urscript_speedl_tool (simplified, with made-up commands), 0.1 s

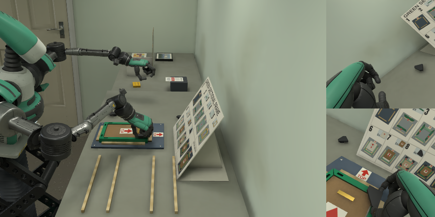R -76 712 1301, -2 96 28, 100 1 4, 24, tips 15 19 124, 15 70 125, 7 45 63, -10 42 56, -22 42 51. L -64 597 1704, 46 89 -4, -88 46 8, 10, tips 18 -29 106, 18 -65 108, 6 -44 74, -10 -41 66, -21 -39 60. Base. Camera 760, 1 41 91, 100 -2 0

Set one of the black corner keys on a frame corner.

right: speedl(in_tool([0.000, 0.000, 0.000, 0.00, 0.00, 0.00]), a=5)
right: rq_move(197)
right: set_thumb([0.000, -0.061, 0.010])
right: set_index([0.000, 0.061, 0.010])
right: set_middle([0.000, 0.000, 0.000])
right: set_ring([0.003, -0.011, 0.001])
right: set_little([0.000, 0.000, 0.000])
left: speedl(in_tool([0.000, 0.000, 0.000, 0.00, 0.00, 0.00]), a=5)
left: rq_move(227)
left: set_thumb([0.000, 0.000, 0.000])
left: set_index([0.000, 0.000, 0.000])
left: set_middle([0.000, 0.000, 0.000])
left: set_ring([0.000, 0.000, 0.000])
left: set_little([0.000, 0.000, 0.000])
set_base([0.000, 0.000, 0.00])
